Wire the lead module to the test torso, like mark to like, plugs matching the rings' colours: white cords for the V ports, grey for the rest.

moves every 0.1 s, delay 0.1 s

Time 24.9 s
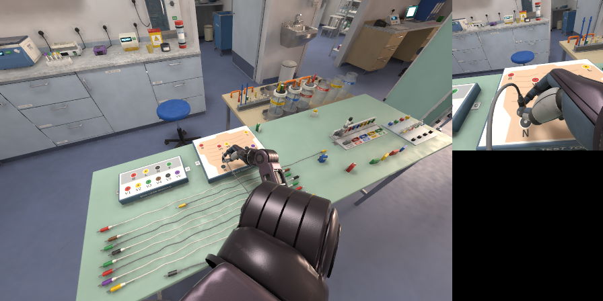C548 R497641361427568496494500600001t513531604i513550605m506538553r492536547l481535542e545629276 E444548

hold
hold
R500506499500500499500
R500513498
R500513498
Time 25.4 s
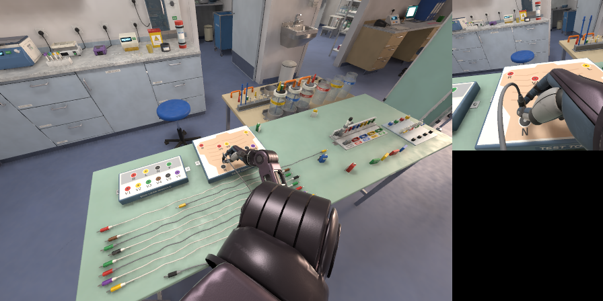C548 R497643360427569496494501600001t513531604i513550605m506538553r492536547l481535542e545629275 E444548

R499509499
R499506500
R499504500
R499504499
R499503499
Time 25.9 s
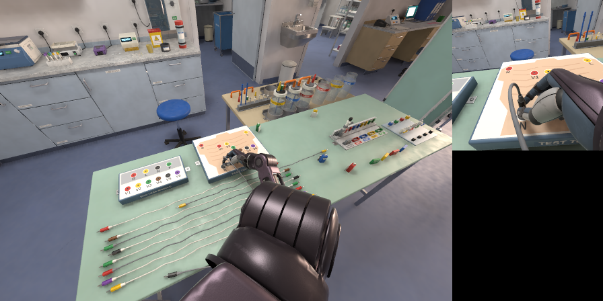C548 R497647360428569496494500600001t513531604i513550605m506538553r492536547l481535542e544629274 E444548

hold
hold
Rt500509497i502490497
hold
hold
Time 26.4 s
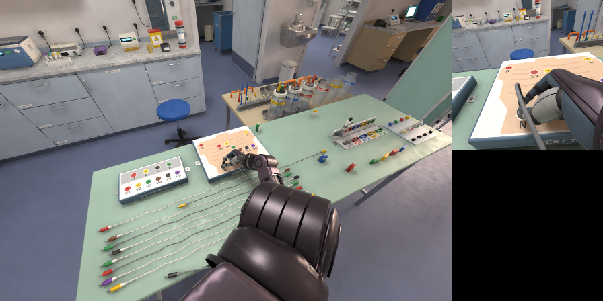C548 R497647360428569496494501600001t513531604i513550605m506538553r492536547l481535542e544629274 E444548

hold
R499503499
R498506499
R498507499t500510496i501489496
R499506500t500513495i501487495
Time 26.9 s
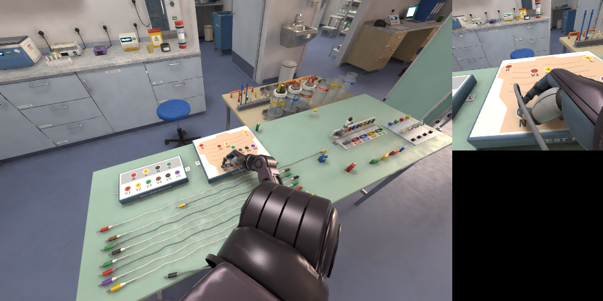C548 R497649360427569496494500600001t513530604i514550605m506538553r492536547l481535542e544629274 E444548

R499504500t501515494i502485494
Rt501517494i503484494
Rt501519492i504482492
Rt501521491i504480491
hold
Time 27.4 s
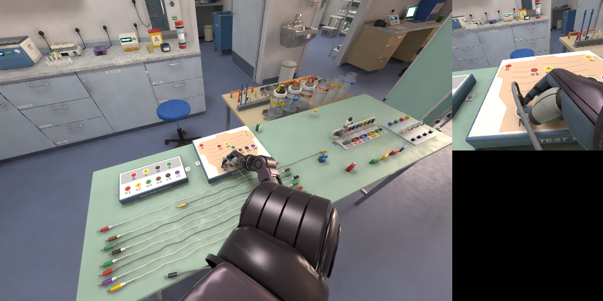C548 R497649361427569496494500600000t514531604i513549605m506538553r492536547l481535542e544629274 E444548

Ri504480491
Rt500522490i504479490
R499502499t501524489i505477488
R499501499t501521491i504480491
Rt500509497i501491497
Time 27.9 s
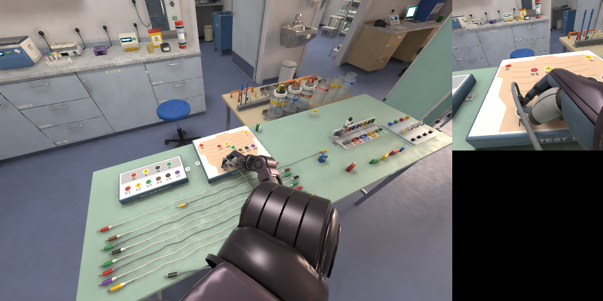C548 R497649360427569496494500600000t513531604i513549605m506538553r492536547l481535542e544629274 E444548

Rt501499500i500501500
Rt501497500i500503500
hold
hold
R498499500500500499500
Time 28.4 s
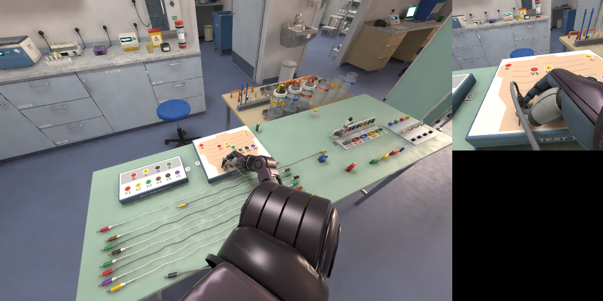C548 R497650360428569496494501600004t514528604i513552605m506538553r492536547l481535542e544629274 E444548

R497494499500500493500t500498500i500499500
R496488499501500487500t499498500i499500500m500500502r500500501l500500501
R496485499501500483500
R496485500501500482500
R497485500501500482500r500500501l500500501e505495517
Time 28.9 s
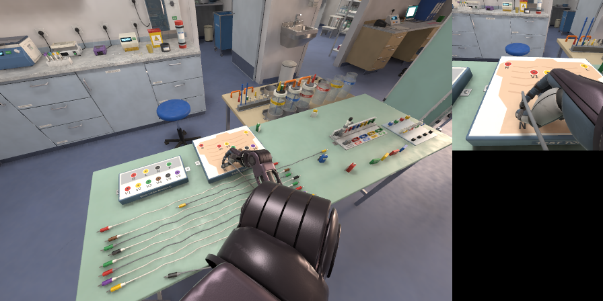C548 R497645360443582496495501600006t513526604i513552605m506538554r492536548l481535543e544629276 E444548

R497485499501500482500t499502501i500498501m500499508r500498508l501498507e512490521
R497488499501500482500t499503501i500497501e515487524
R496491500501499483500t500504500i501496500r500498506e515485527
R496495500501499483500t500506500i501493500e522477532
R496497499501500483500t500506500i501493500e534460544
